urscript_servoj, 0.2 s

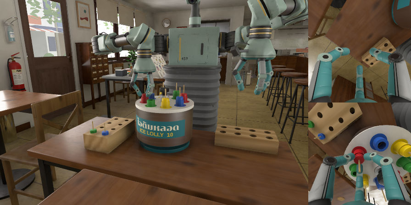R joints 87 38 -82 110 -130 119 101, 464 -163 948, 0 0 -100, -36 93 0, 26, tips 0 -22 146, 18 10 146, -17 10 146. L joints 111 34 -113 78 -102 101 -104, 580 240 1008, 0 0 -100, -39 -92 0, 56, tips 0 36 147, 31 -18 147, -31 -18 147. Torso joints 340. Base. Camera 1276 107 1129, -93 -26 -25, -27 96 -1
servoj([1.5247, 0.6597, -1.4325, 1.9257, -2.2727, 2.0766, 1.7620]) # right
rq_move(209) # right
set_thumb([0.000, -0.022, 0.146]) # right
set_index([0.018, 0.010, 0.146]) # right
set_middle([-0.017, 0.010, 0.146]) # right
servoj([1.9376, 0.5860, -1.9676, 1.3574, -1.7745, 1.7543, -1.8221]) # left
rq_move(154) # left
set_thumb([0.000, 0.036, 0.147]) # left
set_index([0.031, -0.018, 0.147]) # left
set_middle([-0.031, -0.018, 0.147]) # left
set_torso([0.340])
set_base([0.000, 0.000, 0.0000])

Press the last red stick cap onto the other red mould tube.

servoj([1.5956, 0.6617, -1.4224, 1.9075, -2.2321, 2.1244, 1.7228]) # right
rq_move(177) # right
set_thumb([0.000, -0.033, 0.146]) # right
set_index([0.028, 0.016, 0.146]) # right
set_middle([-0.028, 0.016, 0.146]) # right
servoj([1.9380, 0.5867, -1.9675, 1.3589, -1.7746, 1.7540, -1.8212]) # left
set_base([0.000, 0.000, -0.0004])
